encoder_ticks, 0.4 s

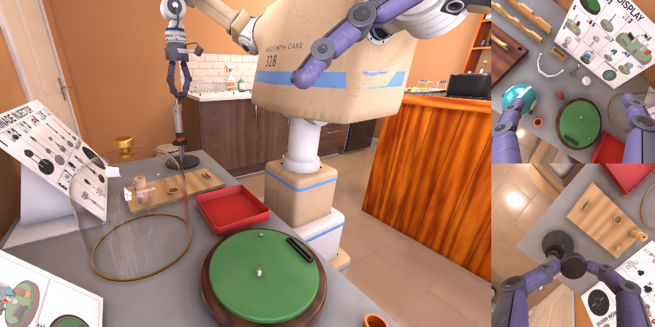R joints 134 38 -117 126 -71 27 134, 319 -259 1066, 1 1 -100, 75 66 1, 27, tips 0 -22 145, 0 22 146. L joints 19 112 2 140 -66 2 -87, 345 436 1113, 55 3 -83, 54 -78 33, 126, tips 0 75 146, 0 -74 147. Torso joints 535. Base. Camera 520 516 1139, -46 -80 -39, -87 50 1
3574,2485,720,3485,1236,2357,3567,27,0,-22,145,0,22,146,2268,3324,2075,3639,1293,2076,1058,126,0,75,146,0,-74,147,535,0,0,2048

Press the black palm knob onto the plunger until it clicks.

3765,2550,577,3416,1178,2478,3370,13,0,8,130,0,-21,122,2263,3325,2077,3639,1295,2074,1058,126,0,75,146,0,-74,147,535,0,0,2048
